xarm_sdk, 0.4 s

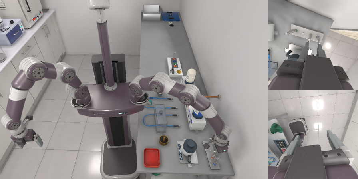R 319 -436 282, 0 0 -100, 0 -100 0, 94. L 370 640 155, -2 18 -98, 100 3 -1, 31. Base. Camera 841 110 1197, -70 4 -71, 7 100 -1
right.set_servo_cartesian([319.2, -436.2, 281.6, -180.0, 0.1, 0.0])
right.set_gripper_position(850)
left.set_servo_cartesian([369.9, 640.0, 155.4, -179.1, -10.3, 91.8])
left.set_gripper_position(277)
base.move(0.0, 0.0, 0.0)

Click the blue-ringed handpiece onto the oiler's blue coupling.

right.set_servo_cartesian([318.8, -435.9, 281.8, -180.0, 0.1, 0.0])
left.set_servo_cartesian([398.2, 661.2, 140.2, -179.7, -12.0, 86.3])
